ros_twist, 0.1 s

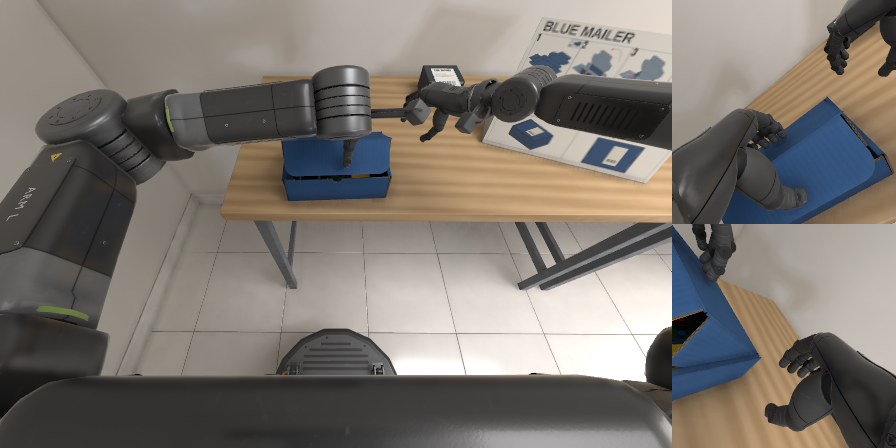R 596 -193 987, 29 19 -94, 71 61 35, 51, tips 15 14 124, 21 80 125, 4 80 125, -13 81 121, -27 83 110. L 500 -24 1013, 19 0 -98, -98 0 -19, 71, tips 15 -4 124, 21 -90 125, 4 -90 125, -13 -90 122, -27 -89 109. Base. Head 0 55. Camera 89 -1 1355, 53 0 -85, 0 -100 0

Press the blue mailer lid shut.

right_twist: {linear: {x: 0.096, y: 0.072, z: -0.043}, angular: {x: -0.11, y: 0.17, z: 0.61}}
right_gripper: {position: 0.053}
right_thumb: {thumb_x: 0.000, thumb_y: 0.000, thumb_z: 0.000}
right_index: {index_x: 0.000, index_y: 0.011, index_z: 0.000}
right_middle: {middle_x: 0.000, middle_y: 0.000, middle_z: 0.000}
right_ring: {ring_x: 0.000, ring_y: 0.000, ring_z: 0.000}
right_little: {little_x: 0.000, little_y: 0.000, little_z: 0.000}
left_twist: {linear: {x: 0.000, y: 0.000, z: 0.000}, angular: {x: 0.00, y: 0.00, z: 0.00}}
left_gripper: {position: 0.069}
left_thumb: {thumb_x: 0.000, thumb_y: 0.000, thumb_z: 0.000}
left_index: {index_x: 0.000, index_y: 0.000, index_z: 0.000}
left_middle: {middle_x: 0.000, middle_y: 0.000, middle_z: 0.000}
left_ring: {ring_x: 0.000, ring_y: 0.000, ring_z: 0.000}
left_little: {little_x: 0.000, little_y: 0.000, little_z: 0.000}
cmd_vel: {linear: {x: 0.000, y: 0.000}, angular: {z: 0.00}}
head: {pan: 0.00, tilt: 0.00}
